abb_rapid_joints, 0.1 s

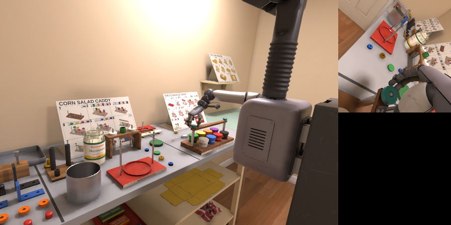R joints 93 67 87 85 -58 -69 -60, 510 -254 1003, 0 -1 -100, 32 95 -1, 38, tips 12 14 105, 20 64 105, 5 65 105, -8 34 55. Torso joints 807. Base. Camera -129 590 1317, 69 -69 -23, -69 -72 6
MoveAbsJ [92.7,67.4,86.6,84.9,-58.0,-68.9,-59.9], vmax, fine, tool0;
g_MoveTo 38.0;
Set_thumb [12.3,13.9,104.7];
Set_index [20.1,64.5,105.1];
Set_middle [4.8,64.6,105.1];
Set_ring [-8.5,33.6,55.2];
Set_torso [806.7];
Set_base [0.0,0.0,0.0];

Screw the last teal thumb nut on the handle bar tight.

MoveAbsJ [91.6,54.7,87.7,66.4,-51.7,-92.2,-94.8], vmax, fine, tool0;
g_MoveTo 38.3;
Set_thumb [12.2,14.1,104.7];
Set_index [20.0,63.8,105.0];
Set_middle [4.7,64.6,105.1];
Set_ring [-8.5,33.6,55.3];
Set_base [0.0,-0.2,0.0];
